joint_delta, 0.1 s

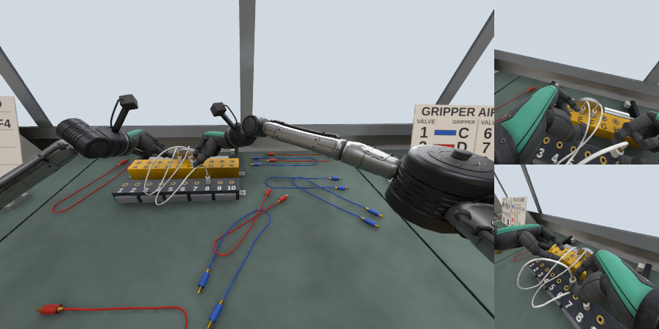R joints 100 17 -90 65 112 -35 26, 640 129 128, -25 64 -72, 91 41 5, 3, tips 16 34 124, 16 60 126, 7 45 64, -10 43 57, -22 42 51. L joints 65 55 -43 103 46 -58 85, 670 223 144, 37 -56 -74, -85 -52 -3, 14, tips 15 -26 124, 15 -67 126, 6 -43 74, -10 -40 66, -22 -39 59. Torso joints 171. Base. Camera 191 -4 430, 81 -4 -58, -4 -100 1

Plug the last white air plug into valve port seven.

R481497498500491514495497t500507499i501490497m500500500r500500500l500499501 L464580531533718571302501t500500500i500501500m500500500r500501500l500500500 B500500500
